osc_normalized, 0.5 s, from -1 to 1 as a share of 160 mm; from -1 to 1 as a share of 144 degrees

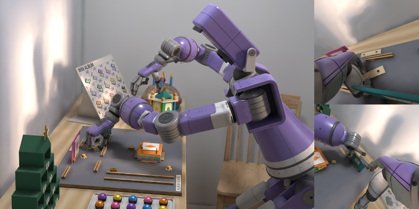R 489 -188 208, 0 0 -100, 93 38 0, 96, tips 15 -12 123, 24 106 124, 6 107 125, -10 40 66. L 673 28 10, 0 0 -100, -84 -54 0, 9, tips 18 -29 106, 18 -64 107, 6 -44 74, -10 -40 66. Base. Camera 365 1854 763, 4 -96 -28, -100 -5 6

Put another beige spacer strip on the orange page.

[-0.024, 0.186, -0.076, -0.001, 0.003, 0.007, -1.00, 0.000, 0.000, 0.000, 0.000, 0.000, 0.000, 0.000, 0.000, 0.000, 0.000, 0.000, 0.000, 0.002, 0.004, 0.186, 0.000, 0.000, 0.000, 1.00, 0.007, -0.061, -0.018, 0.014, 0.051, -0.017, 0.001, 0.001, -0.032, 0.003, 0.000, -0.034, 0.000, 0.000, 0.000]
